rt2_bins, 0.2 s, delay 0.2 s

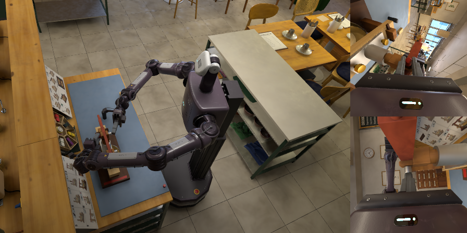R 549 78 314, 25 97 0, 0 0 -100, 0. L 632 108 316, -27 -91 -30, 8 -34 94, 17. Base. Camera 481 858 1490, -20 -58 -79, -98 15 13

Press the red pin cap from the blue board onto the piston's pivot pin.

0 129 128 128 128 128 128 255 128 128 128 128 128 128 255 128 128 128
